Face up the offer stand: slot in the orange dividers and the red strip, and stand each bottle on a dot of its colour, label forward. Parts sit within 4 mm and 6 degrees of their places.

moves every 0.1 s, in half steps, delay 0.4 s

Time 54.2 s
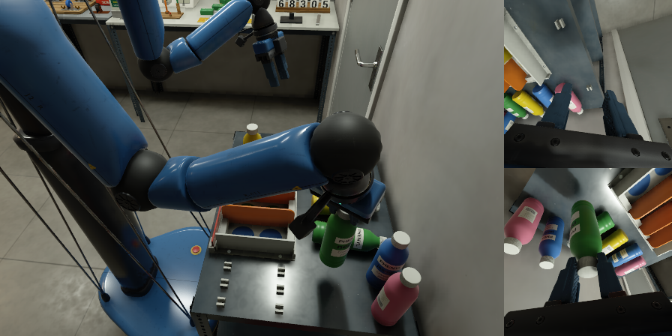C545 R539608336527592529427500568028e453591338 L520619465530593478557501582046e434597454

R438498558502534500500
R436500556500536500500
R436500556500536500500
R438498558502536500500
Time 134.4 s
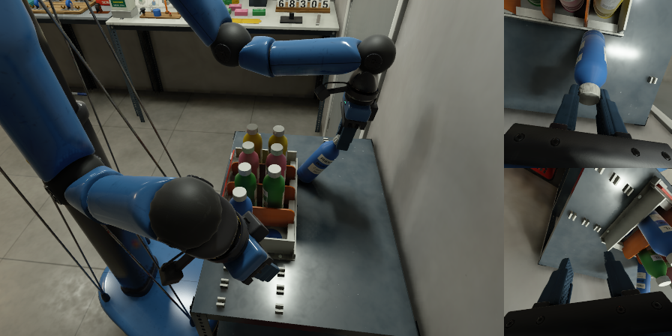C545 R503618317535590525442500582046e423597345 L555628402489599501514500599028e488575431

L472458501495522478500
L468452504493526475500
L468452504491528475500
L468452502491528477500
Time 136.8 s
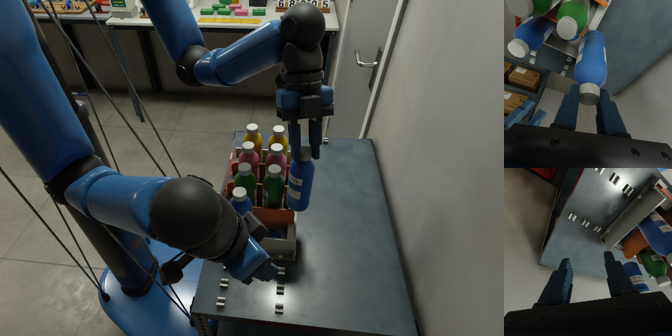C545 R503618317535590525442500582046e423597345 L523604360504592461599500510028e465587427

L479496492500512500500
hold
hold
L500498502
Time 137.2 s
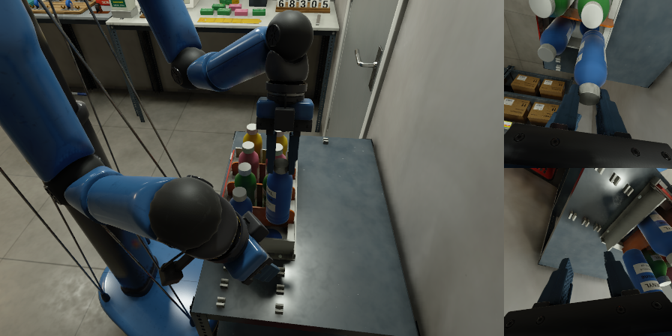C545 R503618317535590525442500582046e423597345 L510604354494592461599500486028e463587425

L498502502500502500500
L498524502500508500500
L500548502500516500500
L500560502500520500500
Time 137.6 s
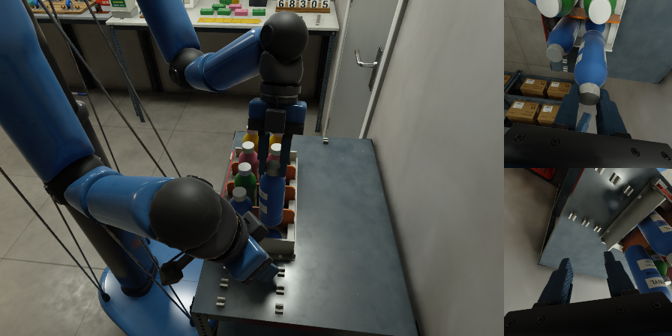C545 R503618317535590525442500582046e423597345 L509604353493592461598500482028e462587425

L500562502502520500500
L498548502502516500500
L498532500500510500500
L498520500500506498500
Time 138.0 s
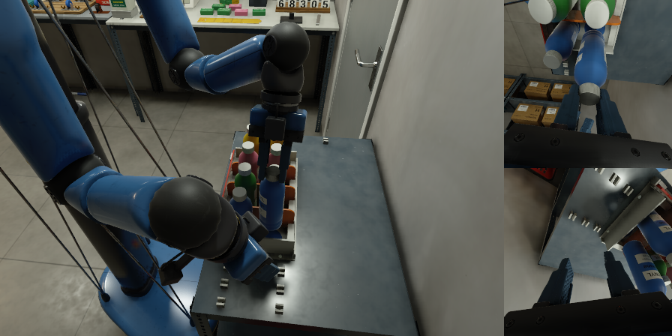C545 R503618317535590525442500582046e423597345 L509611353490592462597500474028e461588427

L500516502
L500514500500500500500
L500514500500500502518
L500508500
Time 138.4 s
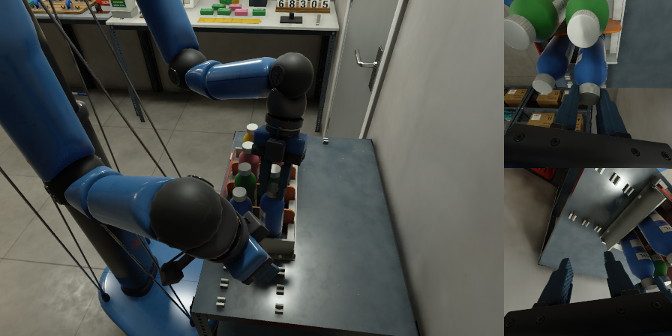C545 R503618317535590525442500582046e423597345 L509621353486592464593500464028e461589428

hold
hold
hold
hold
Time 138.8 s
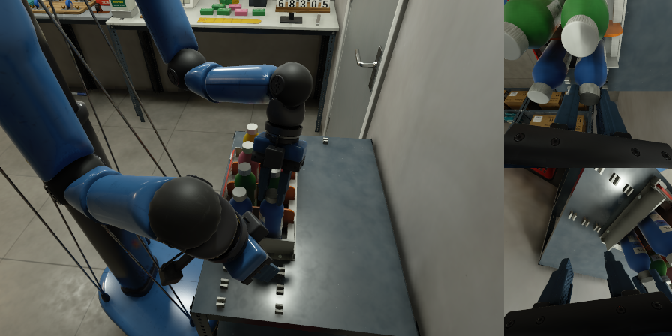C545 R503618317535590525442500582046e423597345 L509625353485592464593500463028e461589428

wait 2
L501478512500488500534
L503458528500476500500
L507462556500470500500
L510480581500468500500
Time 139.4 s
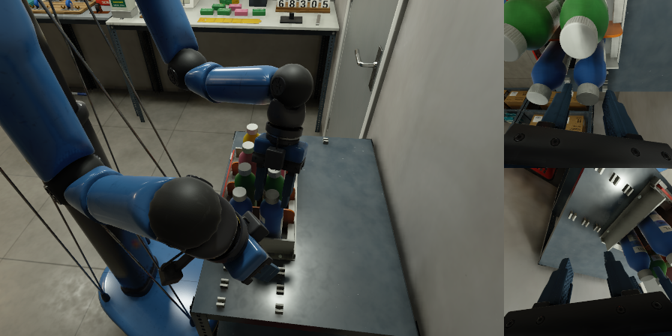C545 R503618317535590525442500582046e423597345 L509625353485592464593500463046e461589428

L510494598502466500500
L510500602502464500500
L510502604500466500500
L510502604500466500500
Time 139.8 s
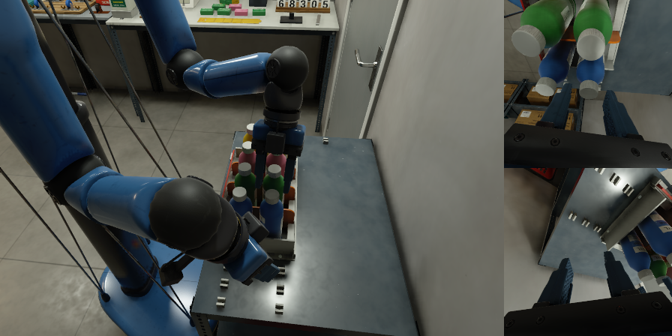C545 R503618316535590525442500582046e423597345 L510618362492592462598500480061e456592435

L510502604502466500500
L512502605502466500500
L512502605502466500500
L512502605502466500500
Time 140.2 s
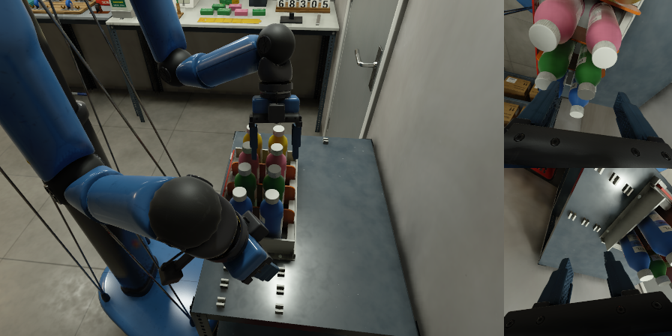C545 R503618317535590525442500582046e423597345 L512618382501592461600500504080e449595444

L512504605502466500500
L512504605500466502500
L512502605500466502500
L510502606502464500500
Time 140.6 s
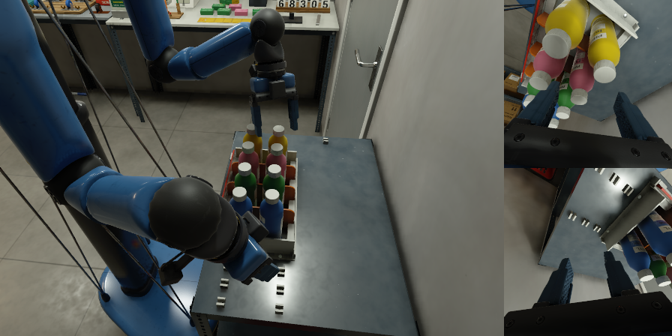C545 R503618317535590525442500582046e423597345 L515618408512592464595500533080e437597452

L510502606502464500500
L513504607502466500500
L513504607502466500500
L512502603502468500500
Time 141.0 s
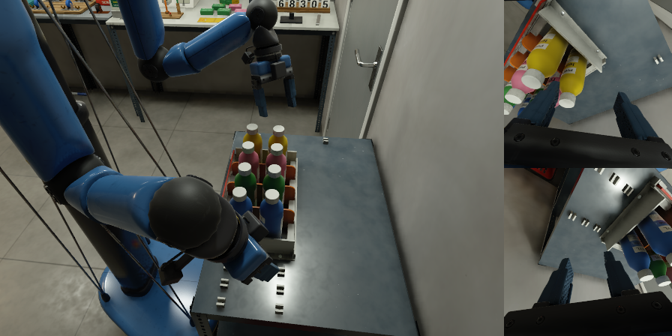C545 R503618317535590525442500582046e423597345 L517618431521592468583501556080e432597454

L510502583502474500500
L507502558502480502500
L504500530
L501500510
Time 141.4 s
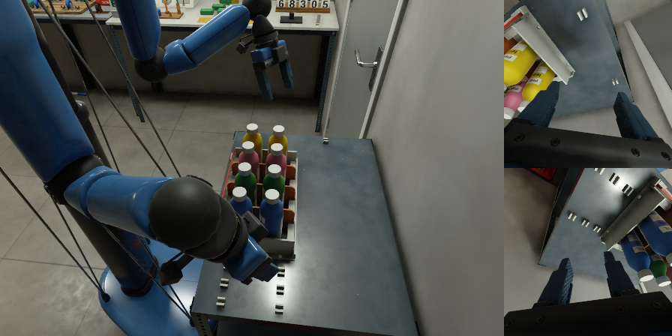C545 R503618317535590525442500582046e423597345 L519619454528592474565501576080e432597453

hold
hold
hold
hold
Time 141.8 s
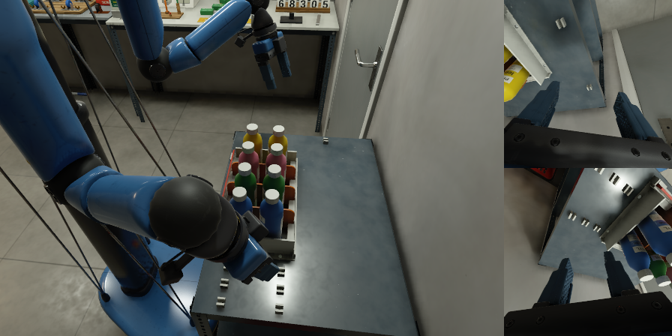C545 R503618317535590525442500582046e423597345 L520619465530593479556501583080e433597454

hold
hold
hold
hold
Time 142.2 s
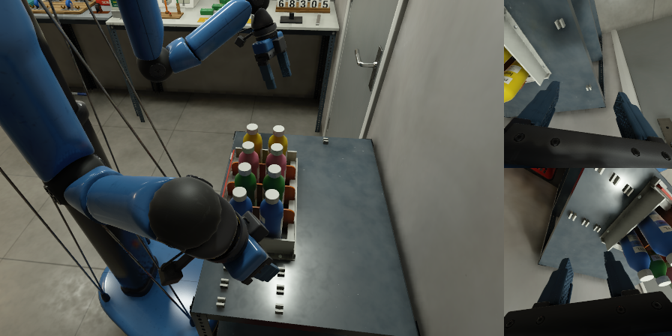C545 R503618317535590525442500582046e423597345 L520619465530593479556501583080e433597454

hold
hold
hold
hold
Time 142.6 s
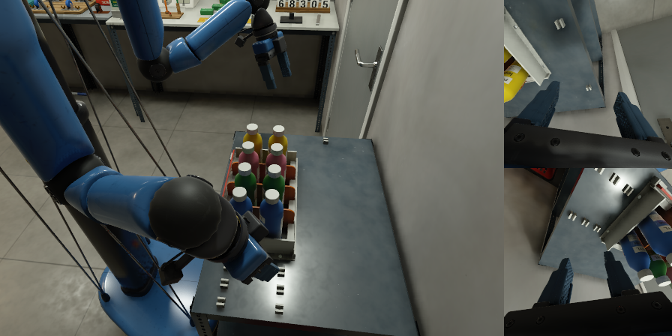C545 R503618317535590525442500582046e423597345 L520619465530593479556501583080e433597454

done
